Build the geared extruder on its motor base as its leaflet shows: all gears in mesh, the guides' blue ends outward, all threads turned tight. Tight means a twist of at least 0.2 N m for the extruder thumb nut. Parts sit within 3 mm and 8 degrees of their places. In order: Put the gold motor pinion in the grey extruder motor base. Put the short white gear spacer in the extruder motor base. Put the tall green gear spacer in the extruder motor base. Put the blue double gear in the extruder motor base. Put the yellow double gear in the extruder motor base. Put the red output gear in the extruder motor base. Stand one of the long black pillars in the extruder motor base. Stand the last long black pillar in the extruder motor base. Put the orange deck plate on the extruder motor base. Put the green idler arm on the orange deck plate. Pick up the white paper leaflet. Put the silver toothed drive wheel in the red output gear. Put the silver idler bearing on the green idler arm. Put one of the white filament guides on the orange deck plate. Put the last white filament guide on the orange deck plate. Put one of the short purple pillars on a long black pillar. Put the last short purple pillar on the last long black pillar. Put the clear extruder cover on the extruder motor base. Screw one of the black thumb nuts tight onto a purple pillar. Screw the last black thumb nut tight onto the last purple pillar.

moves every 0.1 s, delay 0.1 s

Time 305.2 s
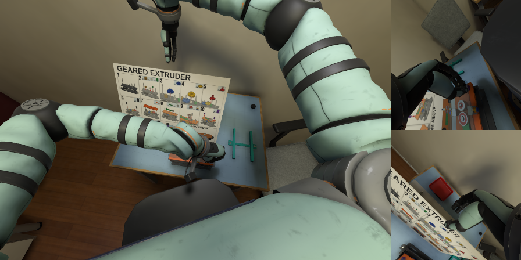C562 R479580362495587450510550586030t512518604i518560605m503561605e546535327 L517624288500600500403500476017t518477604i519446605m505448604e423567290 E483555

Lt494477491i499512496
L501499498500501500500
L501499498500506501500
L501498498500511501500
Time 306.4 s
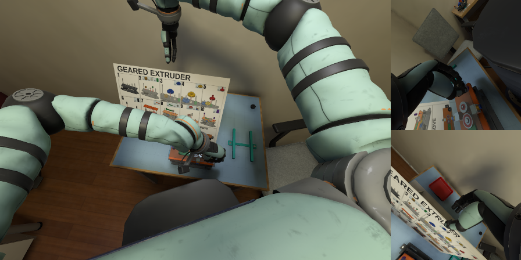C561 R479580362495587450510550586030t512518604i518560605m503561605e546536328 L517624288500600500400500497016t517476604i520448605m505447605e424562292 E483555

L500499501501517500500t490478491
L500499501501516500500
L500499500500510501500
L500499502500504501500t488479491m500510495
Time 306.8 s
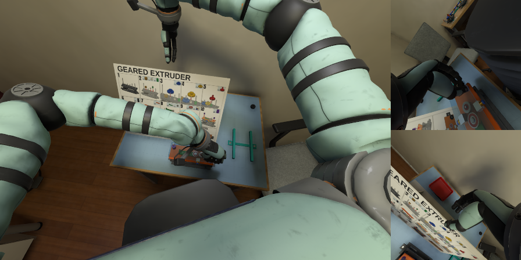C561 R479580362495587450510550586030t512518604i518560605m503561605e546536328 L517624288500600500402500521015t518475604i520449604m505446605e426559293 E483555

hold
hold
L501499500500500500500
Li499507498m501511495
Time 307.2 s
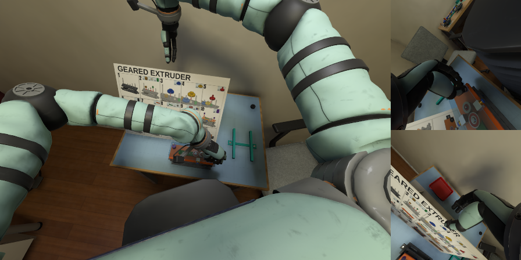C561 R479580362495587450510550586030t512518604i518560605m503561605e546536328 L517624288500600500403500523014t517474604i520449604m505446605e426559293 E483555

hold
Li500504499
Lt491483494m499510497
L501499502t495493498i500501500m499504499
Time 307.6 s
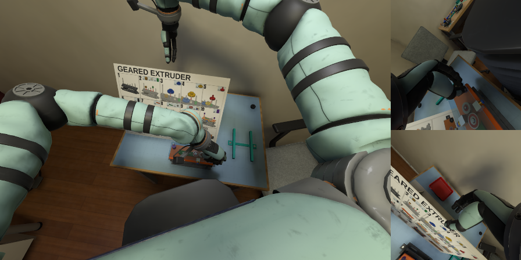C561 R479580362495587450510550586030t512518604i518560605m503561605e546536328 L517624288500600499403500523014t516474604i520451604m506445605e426559293 E483555

L501498504t500501500i500499500m499500500
Li499499500m500499500
Lt499501500i499498500m500498500
Lt497502500i499498500m500498500
